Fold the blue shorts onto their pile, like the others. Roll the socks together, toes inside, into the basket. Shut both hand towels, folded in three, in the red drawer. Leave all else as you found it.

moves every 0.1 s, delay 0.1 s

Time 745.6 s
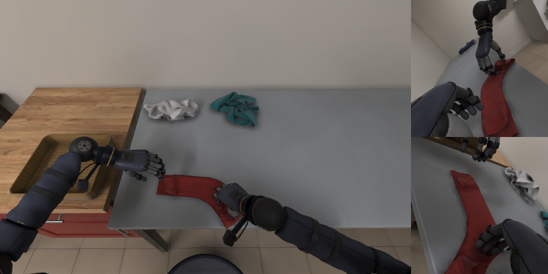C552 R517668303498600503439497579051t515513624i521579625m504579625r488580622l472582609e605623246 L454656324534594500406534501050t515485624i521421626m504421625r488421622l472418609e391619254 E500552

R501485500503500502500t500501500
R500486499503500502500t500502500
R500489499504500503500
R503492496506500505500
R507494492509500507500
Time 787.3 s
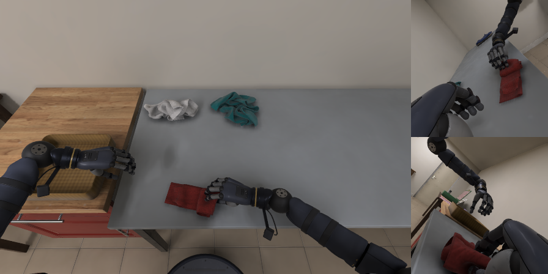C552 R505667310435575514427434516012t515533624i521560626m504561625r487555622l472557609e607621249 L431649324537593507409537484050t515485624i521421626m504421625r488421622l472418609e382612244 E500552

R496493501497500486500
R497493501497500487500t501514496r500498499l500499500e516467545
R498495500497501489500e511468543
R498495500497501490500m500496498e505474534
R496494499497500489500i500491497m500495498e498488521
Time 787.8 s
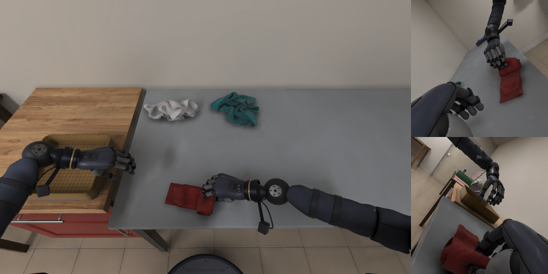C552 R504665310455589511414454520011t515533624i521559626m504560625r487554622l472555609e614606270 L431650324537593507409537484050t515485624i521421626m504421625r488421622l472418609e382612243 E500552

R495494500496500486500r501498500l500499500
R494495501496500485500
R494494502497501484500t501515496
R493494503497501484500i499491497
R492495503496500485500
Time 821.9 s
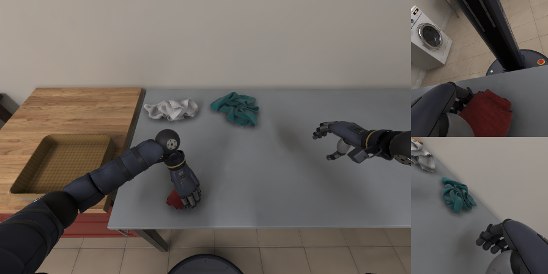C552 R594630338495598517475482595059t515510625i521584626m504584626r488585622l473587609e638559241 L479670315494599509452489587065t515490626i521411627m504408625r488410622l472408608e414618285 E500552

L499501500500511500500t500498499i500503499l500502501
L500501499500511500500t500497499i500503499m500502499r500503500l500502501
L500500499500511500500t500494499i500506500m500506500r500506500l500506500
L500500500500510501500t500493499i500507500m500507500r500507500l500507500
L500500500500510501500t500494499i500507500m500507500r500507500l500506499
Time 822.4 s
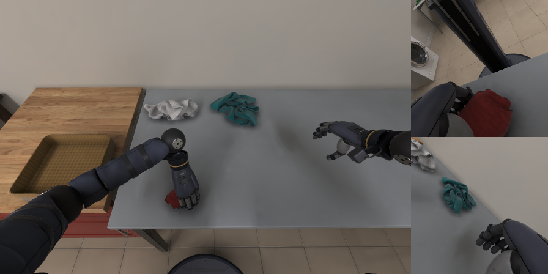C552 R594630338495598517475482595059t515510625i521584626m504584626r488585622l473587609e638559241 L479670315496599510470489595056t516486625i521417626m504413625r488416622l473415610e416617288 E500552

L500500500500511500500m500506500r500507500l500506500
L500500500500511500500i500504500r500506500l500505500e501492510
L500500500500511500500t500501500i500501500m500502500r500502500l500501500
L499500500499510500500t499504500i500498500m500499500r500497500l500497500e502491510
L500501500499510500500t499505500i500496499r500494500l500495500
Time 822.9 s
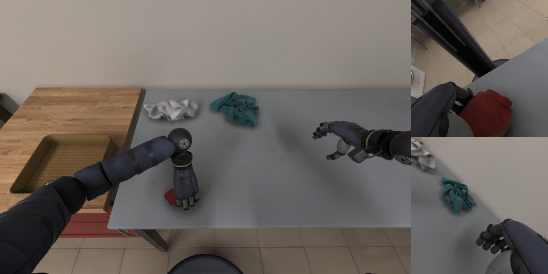C552 R594630338495598517475482595059t515510625i521584626m504584626r488585622l473587609e638559241 L479670315497599511489489599046t516482624i521422626m504420625r488424622l473422609e418614292 E500552

L500500500500511500500i500498499m499500500r500497500e502491509
R500500500 L500500499500511500500m500501500
L499500500500510500500t500499500m500500501r500503500l500502500e502491509
L499501500500510500500t500494500i500502500m500501500r500505500l500505500
L499500501500511500500t501489499i500505500m500502499
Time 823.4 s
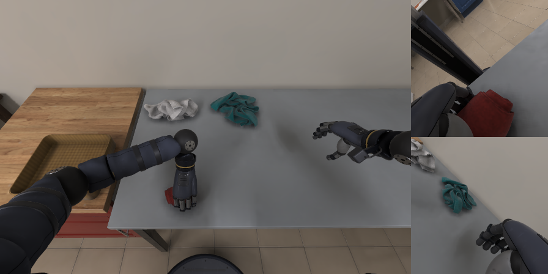C552 R594630338495598517475482595059t515510625i521584626m504584626r488585622l473587609e638559241 L479670315500599511511490599052t515487624i521419625m504419626r488421622l472419609e419609297 E500552

L500500500500511500500t501487499i500506500m500503499r500503500l500503500e504492508
L500500500500511500500t500489499i500506500m500503500r500503500l500502500e503488511
L500500500500511500500t500492499i500505500m500504500r500503500l500503500
L500501500500510500500t500494499i500506500m500504500r500504500l500504500
L500501499500510500500m500504500r500504500l500505500e505492508
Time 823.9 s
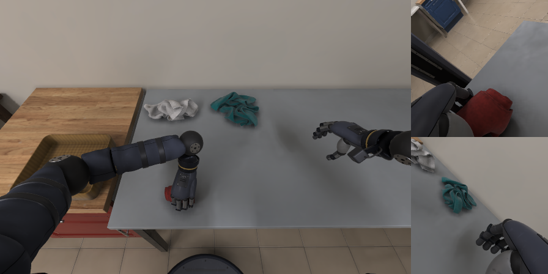C552 R594630338495598517475482595059t515510625i521584626m504584626r488585622l473587609e638559241 L479670315502599510531490594033t516473623i521426625m504424625r488426622l472424609e421605301 E500552

L500500500500510500500t500498500i500503500r500504500e504487510
L500500500500506500500t500500501r500503500l500503500
L500500500t499501501m500501500r500503500l500502500
Lm500501500l500502500
Lr500502500l500502500
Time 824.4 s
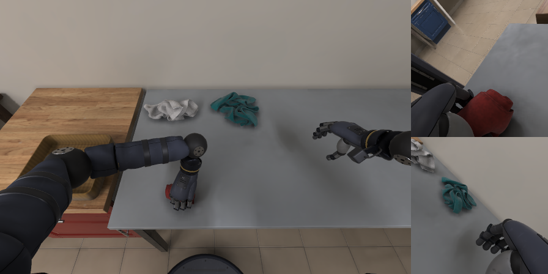C552 R594630338495598517475482595059t515510625i521584626m504584626r488585622l473587609e638559241 L479671315503599510542490590032t515475624i521428625m504427625r488432622l472430609e422602304 E500552

Lm500501500r500502500
Lt499500500
hold
L500497500l500501500
L499489500500499500500
L499481500500497500500e494490505
L499476500499495499500e492483508
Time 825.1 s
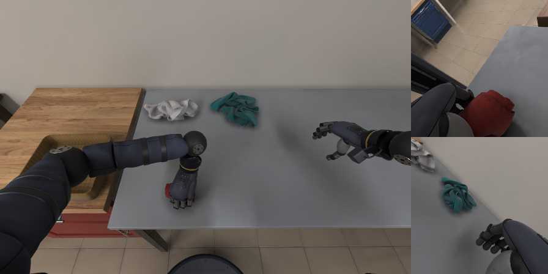C552 R594630338495598517475482595059t515510625i521584626m504584626r488585622l473587609e638559241 L479666315503599510539489591032t515476624i521429625m504428625r488433622l472432609e421600304 E500552

L499474500499493499500e490482507
L498475500500489499500e489487503
L495477500500486500500
L490478501499485500500
L485480501499484500500
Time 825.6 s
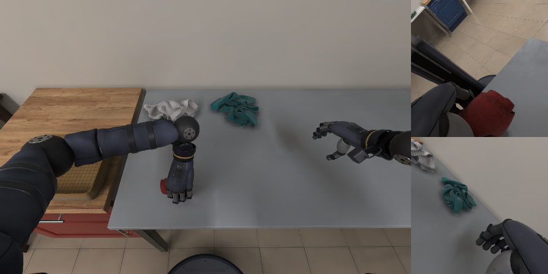C552 R594630338495598517475482595059t515510625i521584626m504584626r488585622l473587609e638559241 L477653315502599510519490598032t514476624i521429625m504428625r488433622l472432609e413593305 E500552

L481481502499484500500t501500500
L479483502499484500500
L477485502500484500500
L476486502500484500500t500499500
L476488502499484500500
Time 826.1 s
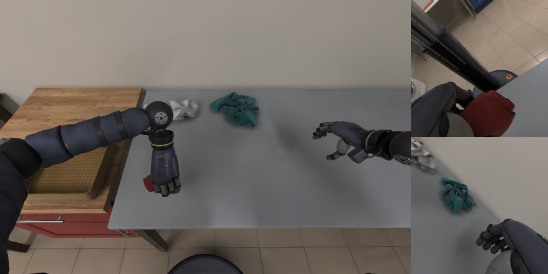C552 R594630338495598517475482595059t515510625i521584626m504584626r488585622l473587609e638559241 L465643316499600509488491599033t515477625i521429625m504428625r488433622l472432609e399589299 E500552

L475490503499484500500
L475492504500484500500
L475493504500484500500
L473493505499484500500
L471493507499484500500
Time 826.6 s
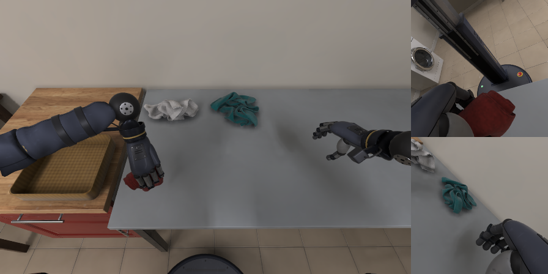C552 R594630338495598517475482595059t515510625i521584626m504584626r488585622l473587609e638559241 L451639318496600507458492590033t515476625i521429625m504428625r488433622l472432609e386585290 E500552

L469493508500484500500e478486481
L468494508500485500500
L467494509500485500500
L467495509500484500500
L466495509500484500500
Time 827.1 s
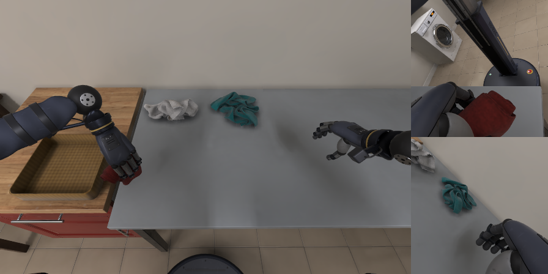C552 R594630338495598517475482595059t515510625i521584626m504584626r488585622l473587609e638559241 L433635323495600506433492574033t515476625i521429625m504428625r488433622l472432609e375578279 E500552

L465496510500484500500
L465497510500484500500
L466497510500484500500
L467498509500484500500
L467499509500485500500
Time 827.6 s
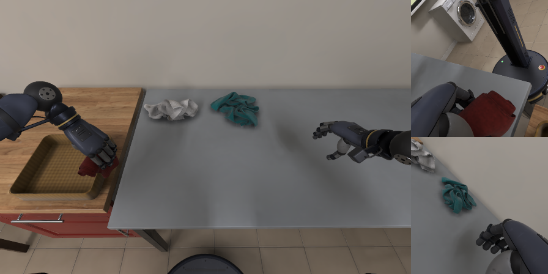C552 R594630338495598517475482595059t515510625i521584626m504584626r488585622l473587609e638559241 L415633328494600504415493552033t515476625i521429625m504428625r488433622l472432609e370575272 E500552

L467500509500487500500
L468501508500488500500
L468502508500488500500
L468504509500489500500
L468505509500489500500
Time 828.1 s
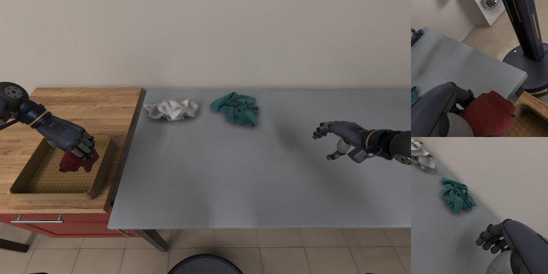C552 R594630338495598517475482595059t515510625i521584626m504584626r488585622l473587609e638559241 L395634333494600502404494527033t515476625i521429625m504428625r488433622l472432609e368573267 E500552

L468505508500489500500
L468506508500489500500
L468507509500489500500
L468509509501489500500
L469509508501490500500
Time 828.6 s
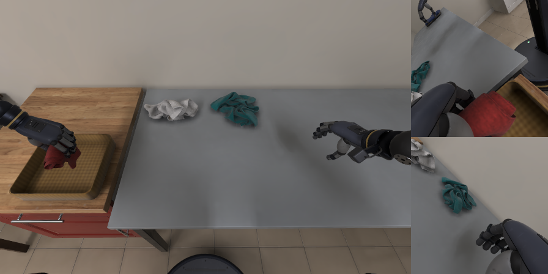C552 R594630338495598517475482595059t515510625i521584626m504584626r488585622l473587609e638559241 L378638338495600500400495506033t515476625i521429625m504428625r488433622l472432609e369575268 E500552

L471509507500491500500
L476507506500492501500
L482506505500493501500
L489503504500496500500
L496501502
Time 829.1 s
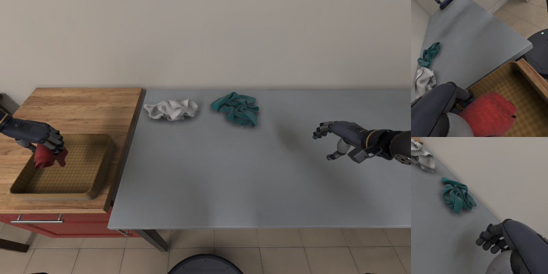C552 R594630338495598517475482595059t515510625i521584626m504584626r488585622l473587609e639559241 L366642341495600499400495493033t515476625i521429625m504428625r488433622l472432609e372577273 E500552

L499500500
hold
hold
L500500500500499500500
hold
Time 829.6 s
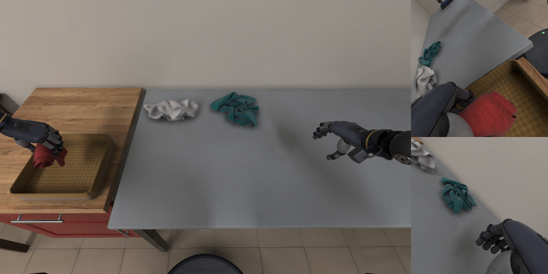C552 R594630338495598517475482595059t515510625i521584626m504584626r488585622l473587609e638559241 L366642341495600500400495492033t515476625i521429625m504428625r488433622l472432609e372577273 E500552

hold
hold
hold
E508500
E532500
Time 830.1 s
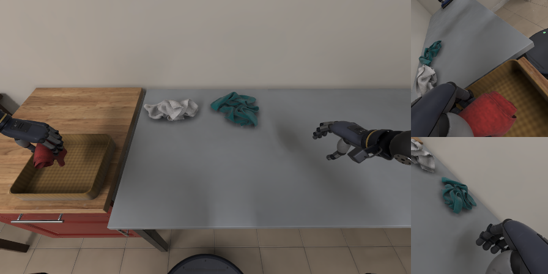C552 R595630338495598517476482595059t515510625i521584626m504584626r488585622l473587609e639559240 L366642342495600500400495493033t515476625i521429625m504428625r488433622l472432609e372577274 E500552

E564500
E593500
E606500
E601500
E576500
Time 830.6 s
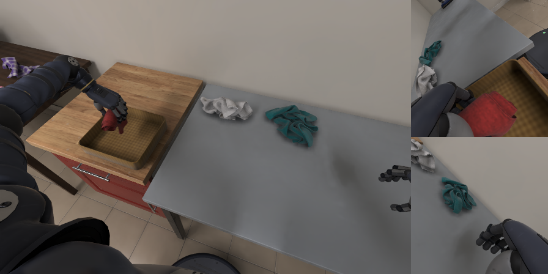C552 R631630285503598517520482596059t515510625i521584626m504584626r488585622l473587609e628559178 L428642389495600502407495537033t515476625i521429625m504428625r488433622l472432609e403577325 E526552

hold
hold
hold
hold
hold
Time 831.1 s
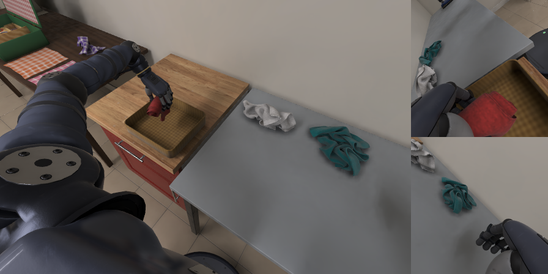C552 R638630265506598517534482592059t515510625i521584626m504584626r488585622l473587609e618559160 L452642398495600503414495550033t515476625i521429625m504428625r488433622l472432609e418577339 E535552

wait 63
L499503501
L498507502
L498510502
L498513502
L498515502
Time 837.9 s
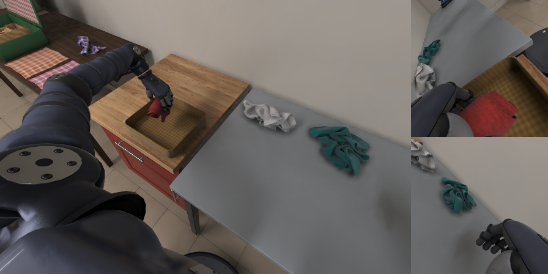C552 R638630265506598517534482592059t515510625i521584626m504584626r488585622l473587609e618559160 L452646399496600503414495550033t515476625i521429625m504428625r488433622l472432609e420578340 E535552

L499515502
L500515501
L501515500
L502515499
L505514498
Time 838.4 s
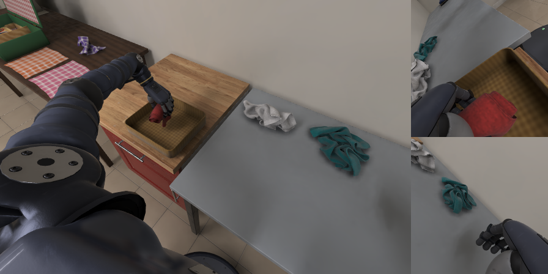C552 R638630265506598517534482592059t515510625i521584626m504584626r488585622l473587609e618559160 L452655400496600502414495550033t515476625i521429625m504428625r488433622l472432609e426583341 E535552

L508513495e501503500
L510513494
L510512494
L510512493
L510512494
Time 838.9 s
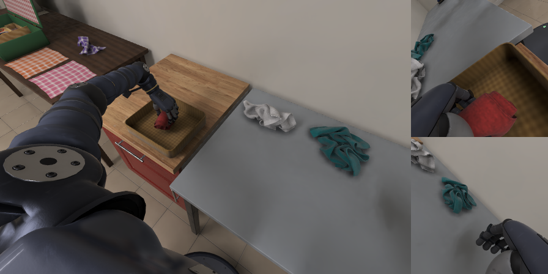C552 R638630265506598517534482592059t515510625i521584626m504584626r488585622l473587609e618559160 L457662397495600503414495550033t515476625i521429625m504428625r488433622l472432609e426586340 E535552

L509512495
L509511495
L508510495
L506508496
L505505497
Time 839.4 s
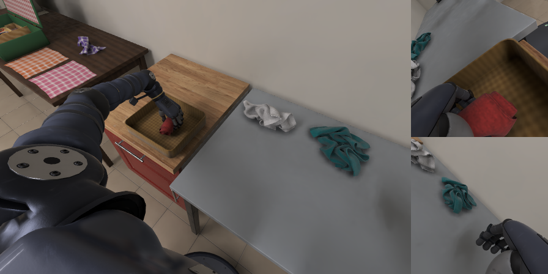C552 R638630265506598517534482592059t515510625i521584626m504584626r488585622l473587609e618559160 L461668394495600503414495550033t515476625i521429625m504428625r488433622l472432609e427589339 E535552

L503503498
hold
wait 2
L499501500
L498501501t500501499i500499500m500499500r500498500l500497500
L498501501t500507500i500494500m500495500r500490500l500490500
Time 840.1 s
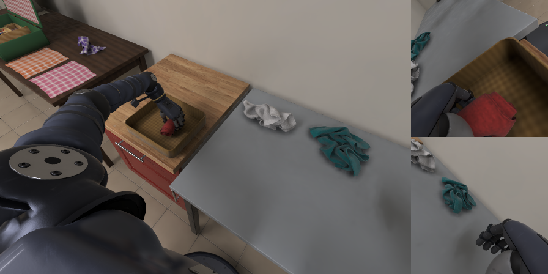C552 R638630265506598517534482592059t515510625i521584626m504584626r488585622l473587609e618559160 L462669394495600503414495550033t515476624i521429625m504428625r488433622l472431609e427589339 E535552

L498500501t500505500i500496500m500497500r500492500l500491500
L498500502t500512500i500490500m500491500r500489500l501488500
L498500502t500505500i500497500m500497500r500495500l501495500
L498500501t500509500i500491500m500491500r500490500l501493500
L498500501t500502500i500498500m500497500r500496500l500497500
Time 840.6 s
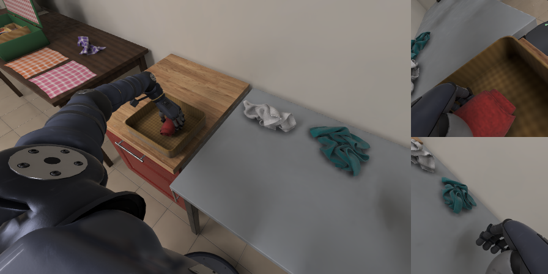C552 R638630265506598517534482592059t515510625i521584626m504584626r488585622l473587609e618559160 L461669394495600503414495550053t515488624i521419625m504419625r488419622l473417609e428589339 E535552

L498500501t500508500i500492500m500491500r500491499l500494500
L498499501t500503500i500497500m500497500r500497499
L498499501t500509500i500492500m500492500r500492500l500493498
L497500501t500504500i500497500m500497500r500497500l500497499
L498500501t500508500i500492500m500492500r500492500l500493497
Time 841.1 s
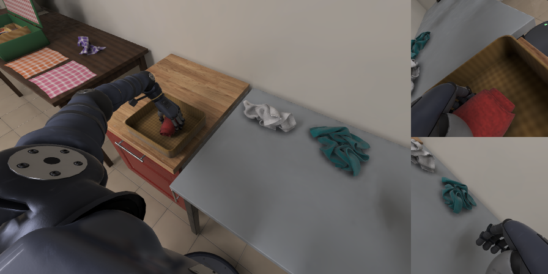C552 R638630265506598517534482592059t515510625i521584626m504584626r488585622l473587609e618559160 L459669395496600503414495550073t515497625i521409625m504409625r488409622l473409609e429590339 E535552

L498500502t500504500i500496500m500496500r500496500l500495498
L498500502t500508500i500492500m500492500r500492500l499493497
L498500501t500504500i500496500m500496500r500496500l499495498
L498500501t501507499i500496500m500493500r500493500l499494497
L498500501i500496500l500496498
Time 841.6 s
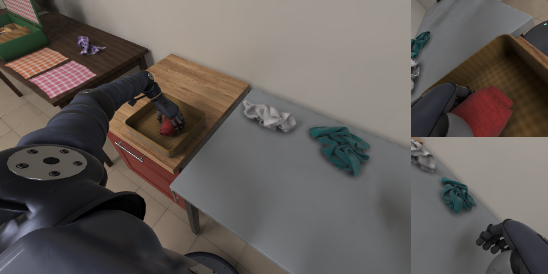C552 R638630265506598517534482592059t515510625i521584626m504584626r488585622l473587609e618559160 L458669396496600503414495550090t515506624i521401625m504401625r487400622l472401605e430590340 E535552

L498500501t500506499i500494499m500493500r500493500l500495497
Lt500504499
L499500500i500498499
L499499500
L500494500
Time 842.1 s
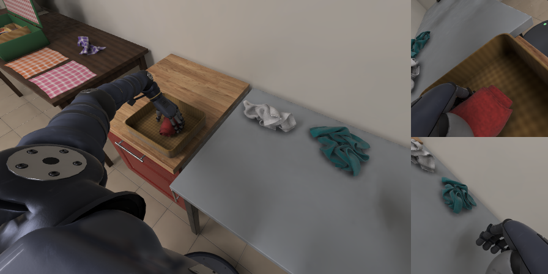C552 R638630265506598517534482592059t515510625i521584626m504584626r488585622l473587609e618559160 L458669396495600503414495550096t515512623i521397625m504394625r487393622l472398604e430590340 E535552

L500488500
L500482500
L500476500
L500474500
L500475499500498499500e484485499
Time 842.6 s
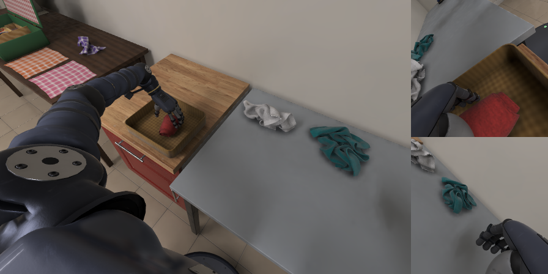C552 R638630265506598517534482592059t515510625i521584626m504584626r488585622l473587609e618559160 L458660396495600503414495550096t515512623i521399626m504394625r487393622l472398604e425586339 E535552

L501476497499495498500
L501477494499493498500
L502478491499493497500
L502478489498493497500
L504479486498493497500
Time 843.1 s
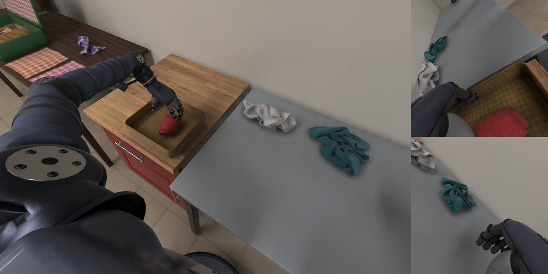C552 R638630265506598517534482592059t515510625i521584626m504584626r488585622l473587609e618559160 L459646392499600501408499540096t515512623i521399626m504394625r487393622l472398604e412577335 E535552

L505480482499493497500
L506480479499493497500
L506481479499493497500
L505486483499495498500
L504491488499496498500
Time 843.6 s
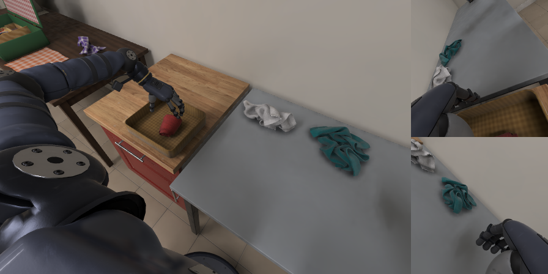C552 R638630265506598517534482592059t515510625i521584626m504584626r488585622l473587609e619559160 L462636382504600499404504528096t515512623i521399626m504394625r487393622l472398603e400569328 E535552

L502495494
L500499498
hold
hold
hold
hold
